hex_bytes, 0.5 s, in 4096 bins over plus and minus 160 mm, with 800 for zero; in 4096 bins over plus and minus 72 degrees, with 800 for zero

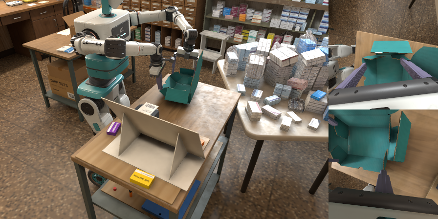R -2 735 1263, 12 98 17, -32 20 -93, 0. L 146 723 1425, -9 99 4, 98 10 -16, 127. Base. Camera 811, 2 58 82, 100 -3 0

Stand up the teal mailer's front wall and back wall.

9ED7F97E97FC7FC801FFF800800800800800800007800800800
